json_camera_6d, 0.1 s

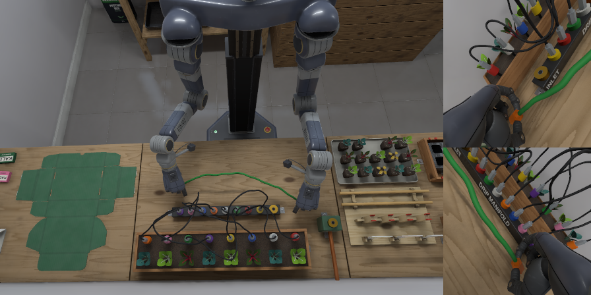R -173 167 1131, -5 40 91, 34 87 -36, 6, tips 18 31 107, 22 60 109, 7 45 63, -10 43 56, -22 42 51. L 315 224 1079, 16 41 90, 34 -88 34, 5, tips 16 -33 106, 24 -60 109, 7 -45 63, -10 -43 56, -22 -42 51. Base. Camera 1143, -5 -37 -93
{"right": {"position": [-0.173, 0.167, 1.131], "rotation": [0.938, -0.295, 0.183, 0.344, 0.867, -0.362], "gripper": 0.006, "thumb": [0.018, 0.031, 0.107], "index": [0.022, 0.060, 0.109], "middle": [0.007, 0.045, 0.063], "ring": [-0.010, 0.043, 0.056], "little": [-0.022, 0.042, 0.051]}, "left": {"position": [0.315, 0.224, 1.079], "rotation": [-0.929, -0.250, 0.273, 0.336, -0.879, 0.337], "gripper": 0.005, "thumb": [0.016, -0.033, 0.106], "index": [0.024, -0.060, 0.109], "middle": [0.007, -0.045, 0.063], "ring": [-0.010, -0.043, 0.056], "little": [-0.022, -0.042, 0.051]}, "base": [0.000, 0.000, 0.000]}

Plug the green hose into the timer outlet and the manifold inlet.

{"right": {"position": [-0.152, 0.162, 1.124], "rotation": [0.953, -0.301, 0.025, 0.287, 0.880, -0.379], "gripper": 0.000, "thumb": [0.019, 0.045, 0.099], "index": [0.021, 0.044, 0.100], "middle": [0.007, 0.044, 0.063], "ring": [-0.010, 0.043, 0.056], "little": [-0.021, 0.041, 0.051]}, "left": {"position": [0.312, 0.219, 1.070], "rotation": [-0.959, -0.258, 0.118, 0.283, -0.891, 0.354], "gripper": 0.000, "thumb": [0.021, -0.044, 0.099], "index": [0.021, -0.045, 0.100], "middle": [0.007, -0.044, 0.063], "ring": [-0.010, -0.043, 0.056], "little": [-0.021, -0.041, 0.051]}, "base": [0.000, 0.000, 0.000]}
